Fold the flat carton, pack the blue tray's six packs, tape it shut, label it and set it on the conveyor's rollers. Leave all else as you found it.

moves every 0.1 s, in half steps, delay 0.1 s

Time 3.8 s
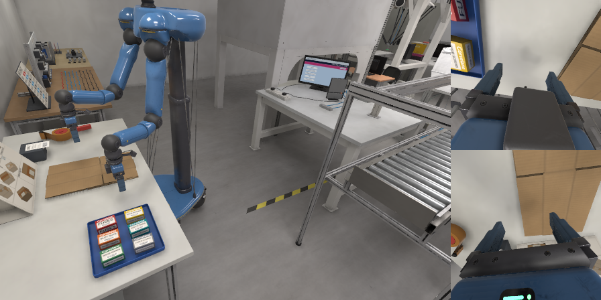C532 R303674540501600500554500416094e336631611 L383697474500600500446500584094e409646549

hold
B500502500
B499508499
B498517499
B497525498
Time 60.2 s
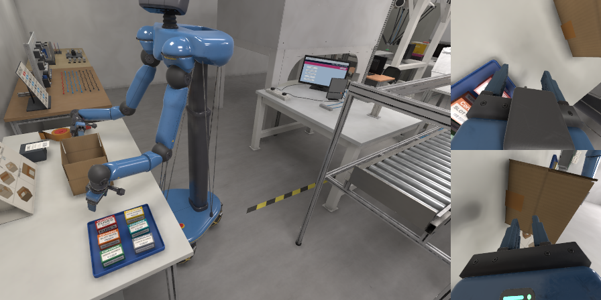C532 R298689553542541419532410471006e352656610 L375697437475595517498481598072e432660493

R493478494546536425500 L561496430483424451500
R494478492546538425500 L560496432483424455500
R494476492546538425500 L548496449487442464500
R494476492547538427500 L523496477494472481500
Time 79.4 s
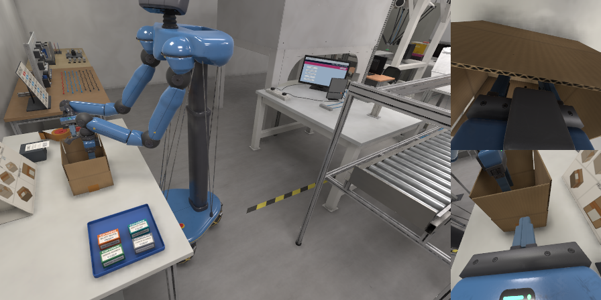C532 R295678549546547425415500448000e347652607 L333685514488599499552505415058e413659520

L513384470492500543500
L532406443492496536500
L550446415495482524500
L563480399501466513500
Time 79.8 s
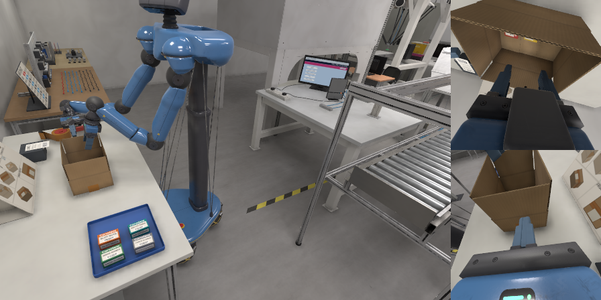C532 R295678549546547425415500448000e347652607 L338661502458591493553518417058e421662517

L566496395510442509500
L564500396522420510500
L565502398524410511500
L565504400524410511514
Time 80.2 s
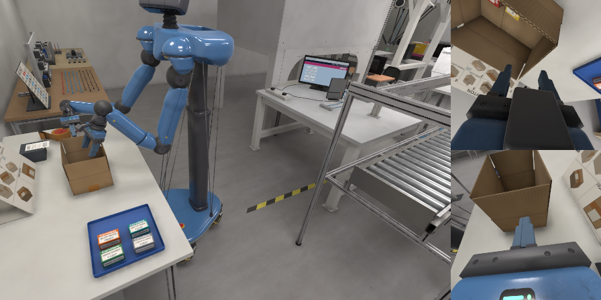C532 R295678549546547425415500448000e347652607 L350661482458589484582530451058e429664513

L565510400526410510500
L565520398528408510500
L563528399527408508500
L564532400528408505500
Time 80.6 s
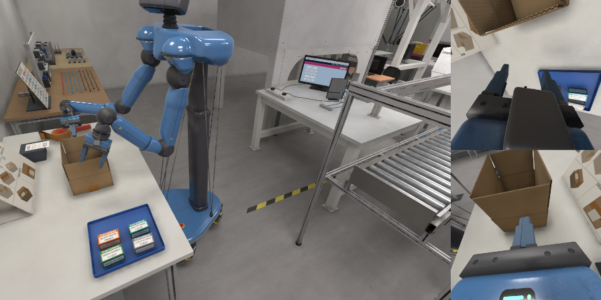C532 R295678549546547425415500448000e347652607 L365665458467591476587539528072e433664508

L562534403528408503500
L562536403526406504500
L562536403526406504500
L562536403526406504500
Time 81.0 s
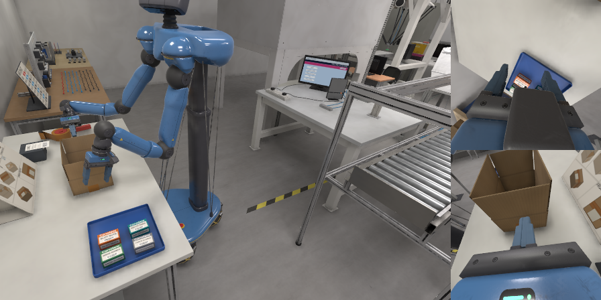C532 R295678549546547425415500448000e347652607 L379673437480595477545529584072e432662500

L562536403527404501500
L562538403528404499500
L561544406530404494500
L555552415531408491500
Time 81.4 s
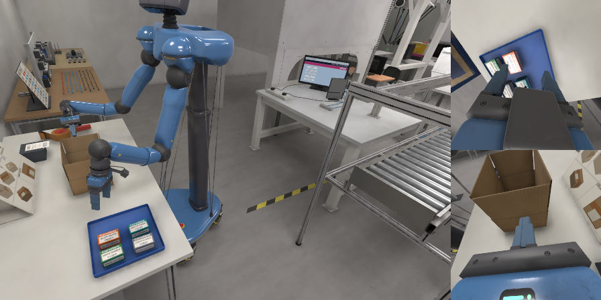C532 R295678549546547425415500448000e347652607 L390680418492599487486511598072e430656485

L538570442521438493500
L520580472509470496500
L508554492504488498500
L502518499
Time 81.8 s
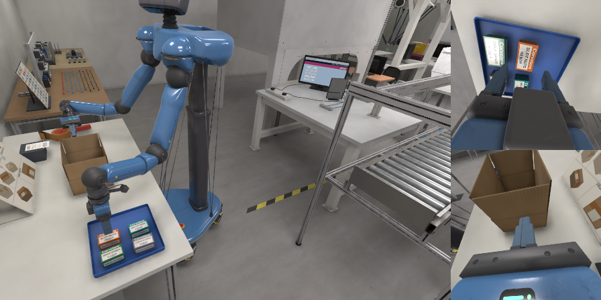C532 R295678549546547425415500448000e347652607 L397696407500600501449499586072e430653478

hold
hold
hold
hold
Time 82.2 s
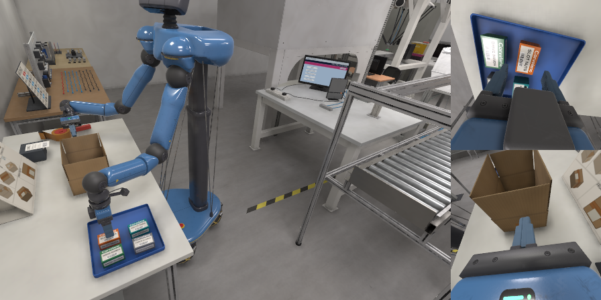C532 R295678549546547425415500448000e347652607 L397696407499600500449500586072e431653478

L500500500
L500500500
hold
hold
L500522500500502500500
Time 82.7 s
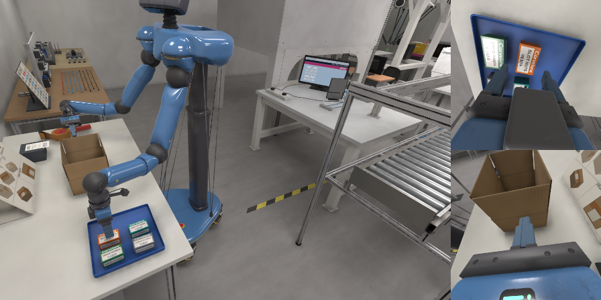C532 R295678549546547425415500448000e347652607 L396697407499600500449500586072e431653478

L500544500
L498552501500502500500
L498550501
L498550501500502500500
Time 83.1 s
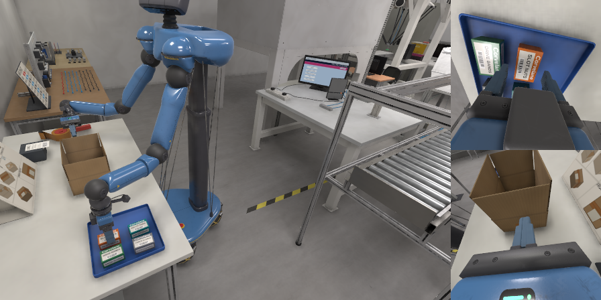C532 R295678549546547425415500448000e347652607 L396707407500600500450499587072e431653479

L500546500498502501468
L500526500498502501500
L501508502
hold
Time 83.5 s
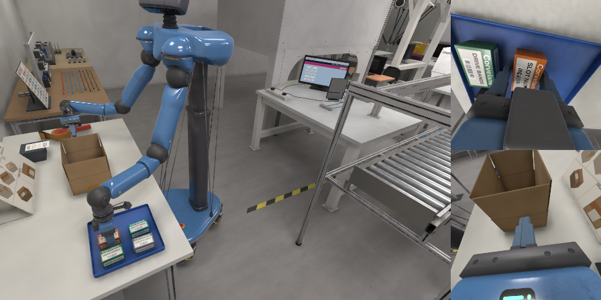C532 R295678549546547425415500448000e347652607 L396713407499600500452500587050e431654479

hold
hold
L500494500
L500460500
L500418500500502500500
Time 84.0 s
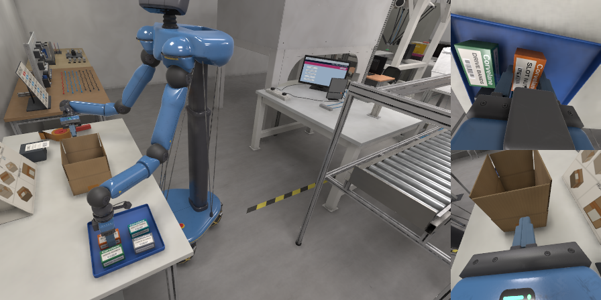C532 R295678549546547425415500448000e347652607 L396708407499600500452500588050e431654480

L495394509500518500500
L487390521498536501500
L477406536490556502500
L467424554480572504500
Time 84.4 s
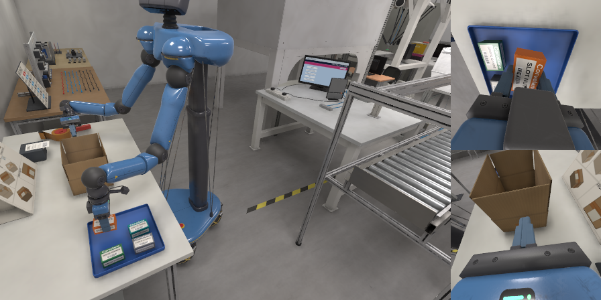C532 R295678549546547425415500448000e347652607 L393687413497600495482505598050e430654481

L459440566475578507500
L455448572475578507500
L454454575474578505500
L454456575475576502500
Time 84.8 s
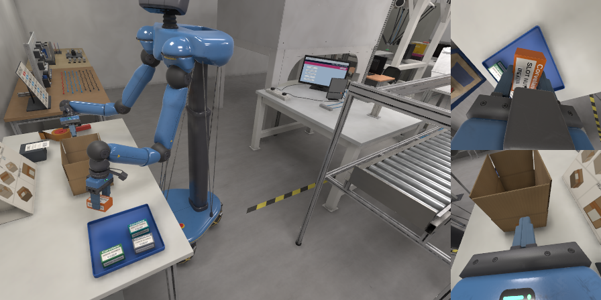C532 R295678549546547425415500448000e347652607 L384677427487597481533522592050e432661494

L454456575476576500500
L453456573475576498500
L453456573473574499500
L454456575473572499500
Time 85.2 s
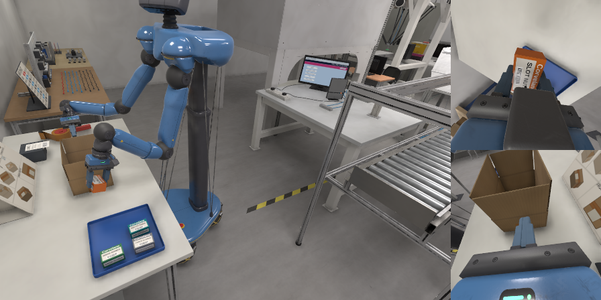C532 R295678549546547425415500448000e347652607 L374668443474593473576537554050e433663504

L453460577474572496500
L453464577476572495500
L451472578476572495500
L449480579477572493500
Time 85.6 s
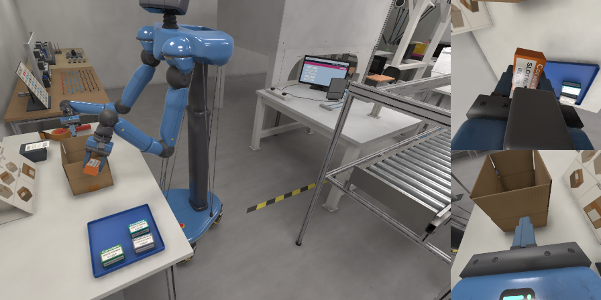C532 R295678549546547425415500448000e347652607 L363660463461588473592538491050e433664509

L448486581478572490500
L448492581478572490500
L448496581478572490500
L448498581478570490500
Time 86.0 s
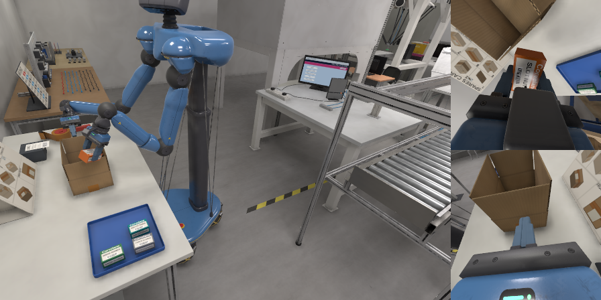C532 R295678549546547425415500448000e347652607 L353658479456588480579526444050e430664513

L447498584481568491500
L446498587485560491500
L443498590496538495500
L444498588506516498500
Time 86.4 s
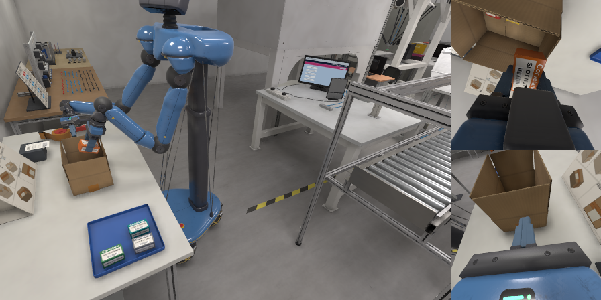C532 R295678549546547425415500448000e347652607 L339658500455589490548515414050e423662516

L466498556508502499500
hold
hold
L503498497501500502500
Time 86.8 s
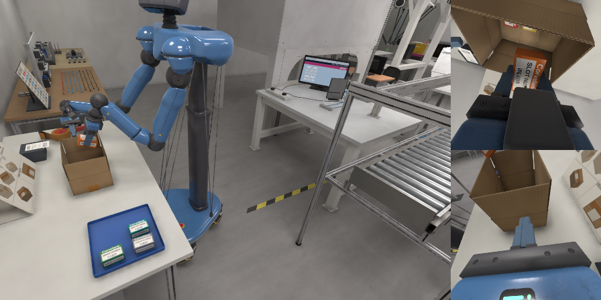C532 R295678549546547425415500448000e347652607 L337658505456589493548517414050e420661518

hold
hold
hold
hold
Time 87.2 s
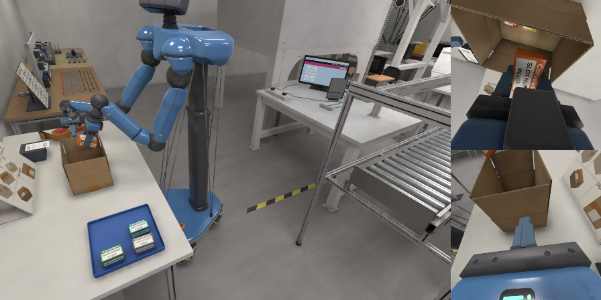C532 R295678549546547425415500448000e347652607 L337658505455589493548518414050e420662518

L509502500
L516508502499500498500
L518520501501500493500
L514536496502500488500
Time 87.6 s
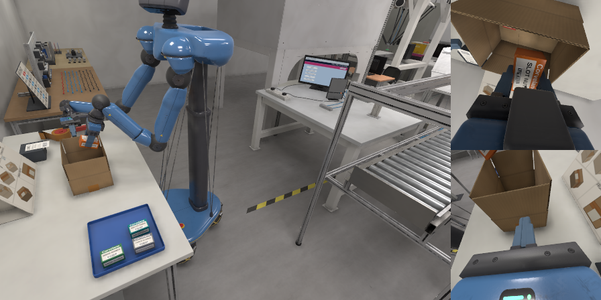C532 R295678549546547425415500448000e347652607 L339661505457590493549517414050e422662518

L509566490503500477500
L504592485505500467500
L504602483506500463500
L504602485506500463500
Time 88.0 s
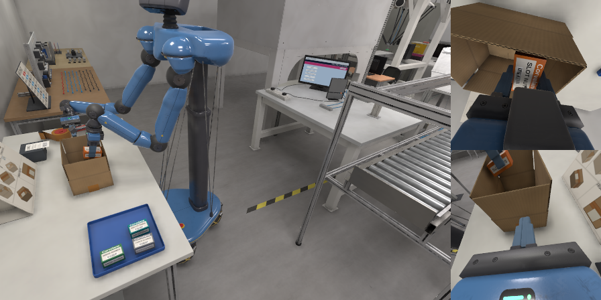C532 R295678549546547425415500448000e347652607 L340682502482598497552506415050e421662517

L508602488506500465500
L511600491507500471500
L510590493504500483500
L509580496
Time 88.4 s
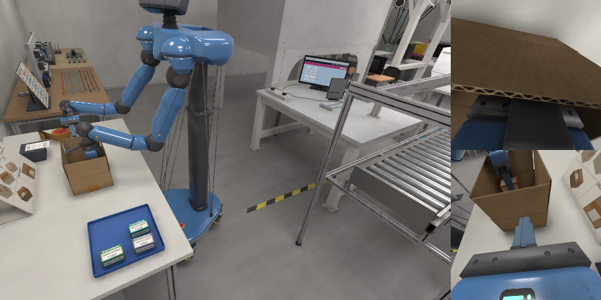C532 R295678549546547425415500448000e347652607 L342702500500600500552500415050e418661516

L510562498
L508544499499500503514
L504524498501500502509
L502508499500500500500
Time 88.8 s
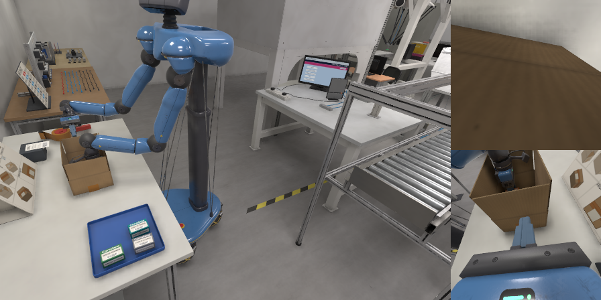C532 R295678549546547425415500448000e347652607 L343713499500600500552500415050e421662516

hold
hold
hold
hold
hold
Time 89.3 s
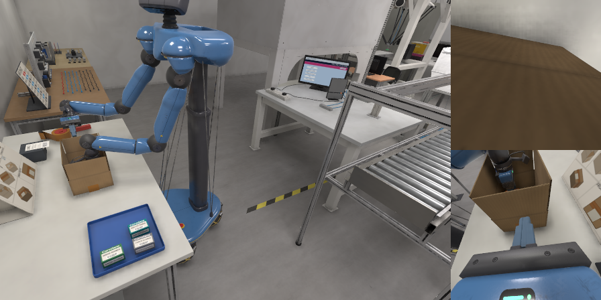C532 R295678549546547425415500448000e347652607 L343713499500600500552500415059e421662516

hold
hold
L493448503
L487398506499500503500
L484376509497500514500
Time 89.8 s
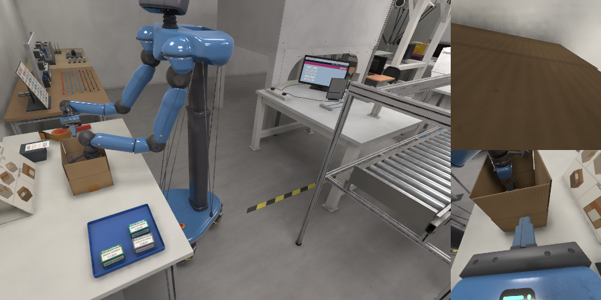C532 R295678549546547425415500448000e347652607 L341699500497600499552501415059e419661516

L485372511495500528500
L485370515493500538500
L489374514492500543500
L511386491491500539500
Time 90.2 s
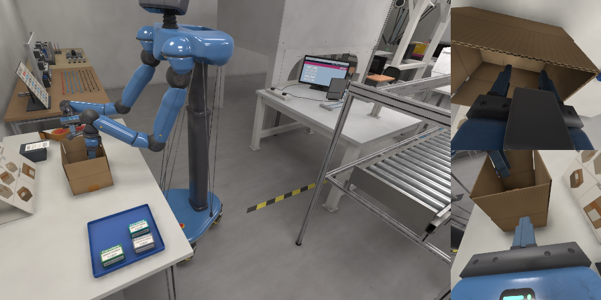C532 R295678549546547425415500448000e347652607 L339674502473596495551510414059e421662517

L539406464489496535500
L565444439495478524500
L582480423504458514500
L587496419514436511500
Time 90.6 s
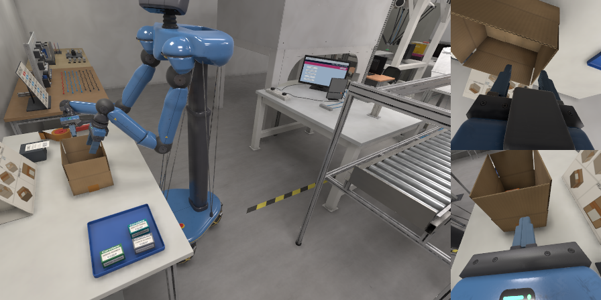C532 R295678549546547425415500448000e347652607 L351661491457589486562518423059e431665516

L583502420523420514500
L582506423527414512500
L582510423527412512514
L582518423526410510500
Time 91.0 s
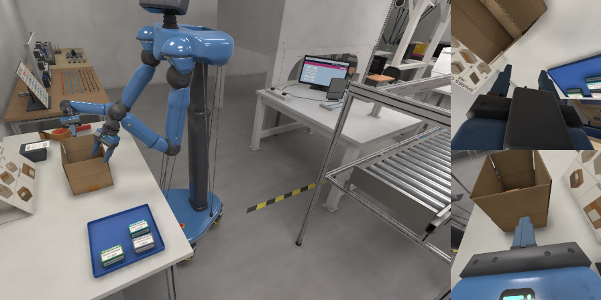C532 R295678549546547425415500448000e347652607 L369662473460589477591536478059e441667516

L582526423526410509500
L580530424526410509500
L579532426526408509500
L579534426526408509500
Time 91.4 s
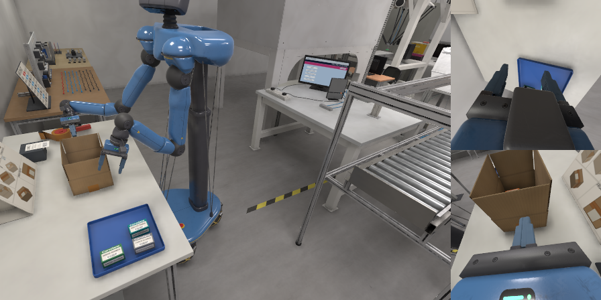C532 R295678549546547425415500448000e347652607 L388670455473592472575539554073e445667516

L581534425524408509500
L580532424522408510500
L580532424522408510500
L581532425521408508500
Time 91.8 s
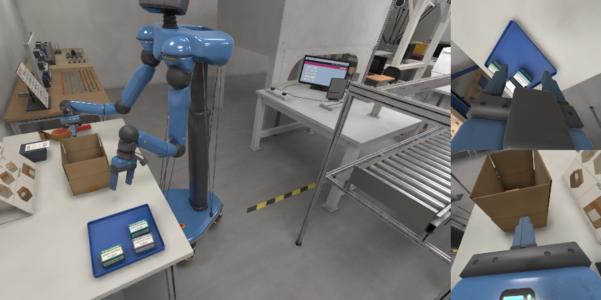C532 R295678549546547425415500448000e347652607 L403676440483595473528530591073e446667512

L579534426521406508500
L575542428521404508500
L570552435524410505500
L549570457531438495500
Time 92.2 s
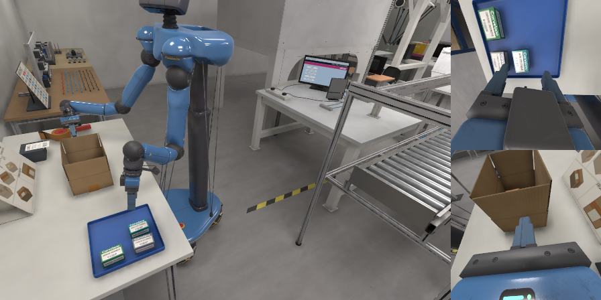C532 R295678549546547425415500448000e347652607 L419685425493598483460513591073e445665502

L525580478534470492500
L509554492521488493500
hold
hold
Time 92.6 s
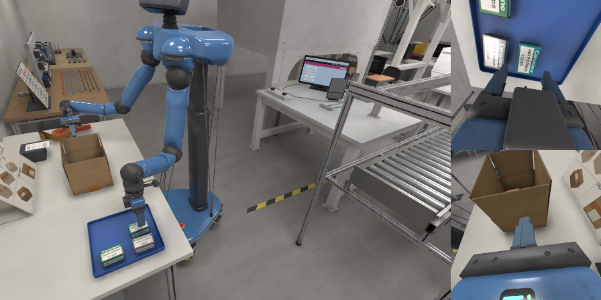C532 R295678549546547425415500448000e347652607 L422697422500600498448501586073e444663496

hold
hold
hold
L499522498
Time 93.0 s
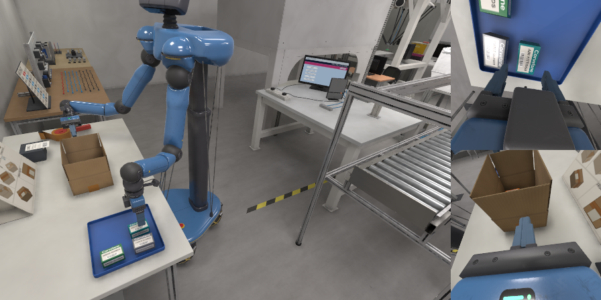C532 R295678549546547425415500448000e347652607 L422696422500600498448502586073e444663496

L498544501503498501500
L499552503
L500550500
L498550501502500499500
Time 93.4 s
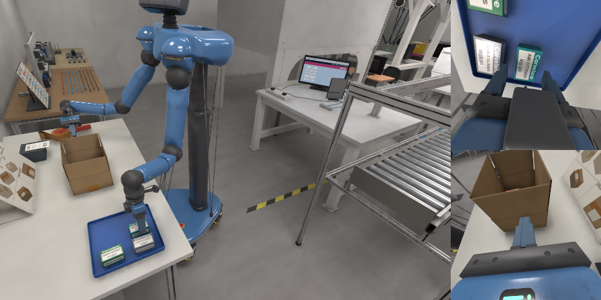C532 R295678549546547425415500448000e347652607 L422708422499600499448500585073e444664498

L498548501502498499468
L500530500
hold
hold
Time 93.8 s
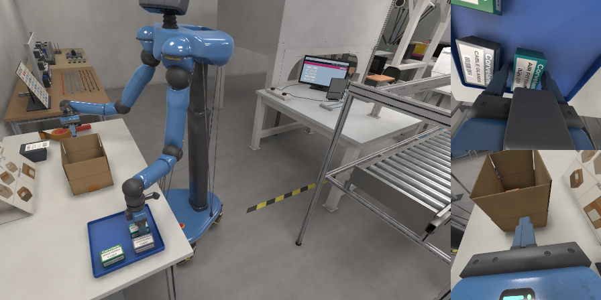C532 R295678549546547425415500448000e347652607 L421714422500600500447500585055e444664498

hold
hold
L500494500
L500458500
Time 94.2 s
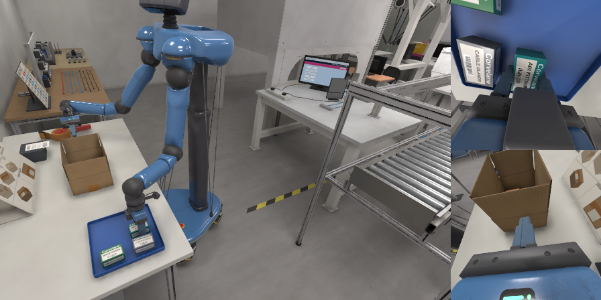C532 R295678549546547425415500448000e347652607 L421713422500600500447500585051e444664498

L496414502498500501500
L485386511486500504500
L472382525474500509500
L449398548471502513500
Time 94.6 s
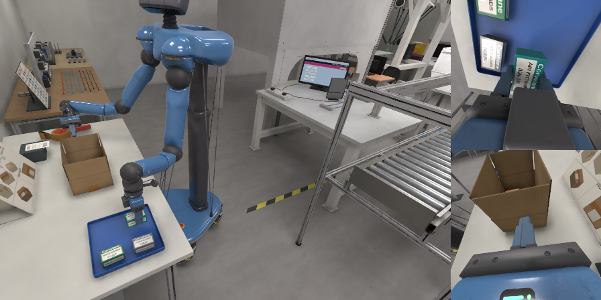C532 R295678549546547425415500448000e347652607 L417689426495599486447509584051e444664501

L427418567474502516500
L413432575479500518500
L409440577485502520500
L408442579487502521500
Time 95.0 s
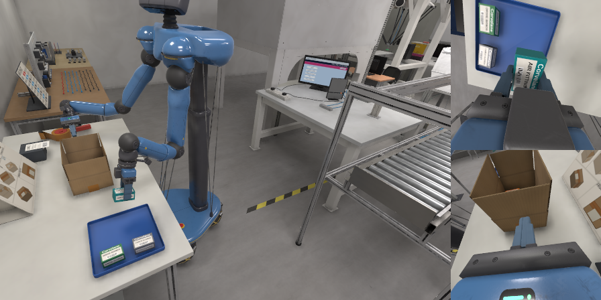C532 R295678549546547425415500448000e347652607 L401676440484595473446514583051e445666511

L408442579491502524500
L409444581495504524500
L407446582498506525500
L405454583503506523500
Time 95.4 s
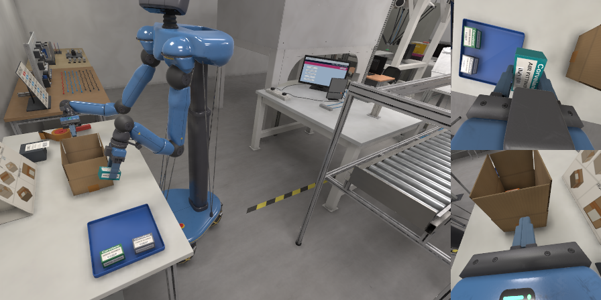C532 R295678549546547425415500448000e347652607 L381664458468589469446509584051e443667515

L401464584509504520500
L400476585512504517500
L398488586516506511500
L397494589517506508500
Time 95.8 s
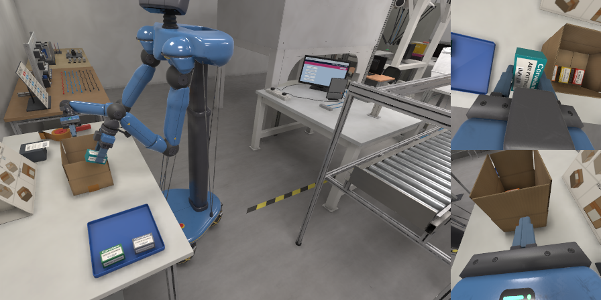C532 R295678549546547425415500448000e347652607 L357658479456588479449495586051e434665514

L398496590517506504500
L399498590517504499500
L399498588516504497500
L397498589515504494500
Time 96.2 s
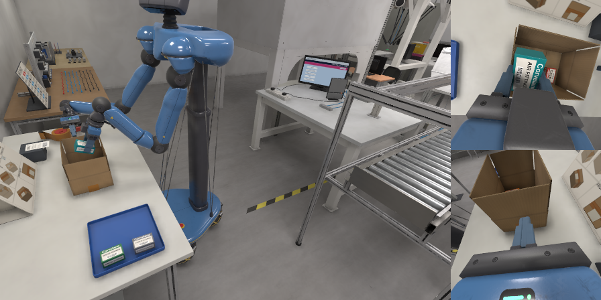C532 R295678549546547425415500448000e347652607 L338658496457590489451487586050e420661515

L399498590513504490500
L402496586512502488500
L412496578510502487500
L447496549505502491500
